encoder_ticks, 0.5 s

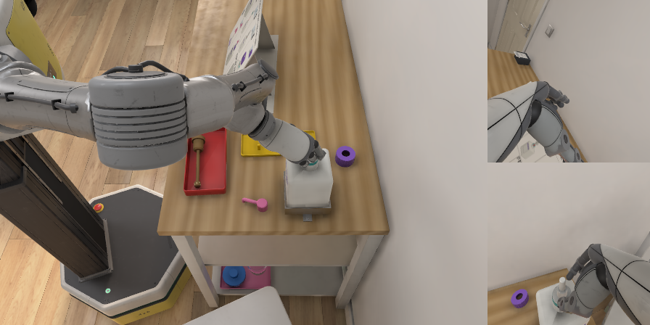R joints 100 72 -118 112 -136 59 -27, 643 -351 222, 43 25 -87, 50 -87 0, 22, tips 14 23 134, 16 76 135, 7 48 70, -11 45 64. L joints 39 60 -10 128 -132 72 -56, 609 173 449, 51 -79 -34, -78 -59 19, 104, tips 9 10 133, 25 -112 135, 7 -113 135, -11 -113 131. Torso joints 763. Base. Camera 379 -828 927, 13 57 -81, 95 -32 -8
3187,2868,704,3324,496,2716,1745,22,14,23,134,16,76,135,7,48,70,-11,45,64,2496,2732,1935,3504,547,2870,1414,104,9,10,133,25,-112,135,7,-113,135,-11,-113,131,763,0,0,2048

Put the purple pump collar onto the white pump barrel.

3258,2944,688,3376,544,2723,1682,26,14,22,134,16,80,135,7,48,80,-11,44,71,2496,2731,1934,3503,547,2869,1413,104,9,10,133,25,-112,135,7,-113,135,-11,-113,131,763,0,0,2048
